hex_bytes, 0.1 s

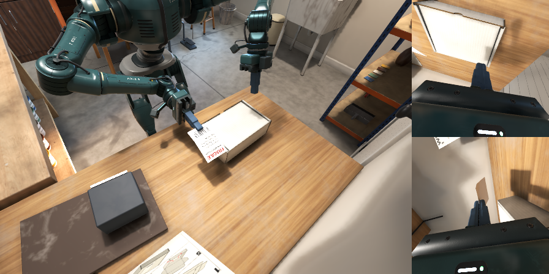R 2 473 412, 60 12 -79, -7 99 10, 0. L 196 438 570, 10 92 -37, 79 15 60, 0. Base. Camera 610, 4 78 62, 100 -5 0

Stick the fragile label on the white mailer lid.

6DC82A7CA80D7FA818FFF74D74086F841850811FFF800800800
